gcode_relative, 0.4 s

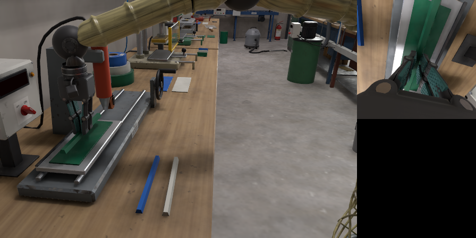R 949 -647 966, 0 1 -100, 71 -71 -1, 12. Camera 1197 120 1327, -56 -72 -41, -79 61 1

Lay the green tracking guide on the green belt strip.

G91 G1 X0.5 Y1.3 Z-6.6 A0.0 B0.0 C0.0 S0.0
